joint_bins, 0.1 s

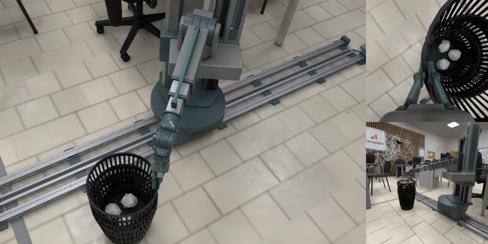R joints 13 76 52 52 -1 -53 165, 673 -151 428, 39 -11 -91, 1 -99 12, 4. Torso joints 280. Base. Camera 1399 -143 1772, -62 6 -78, -2 100 9

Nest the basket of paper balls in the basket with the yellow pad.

128 125 129 129 128 131 128 0 128 128 128 128
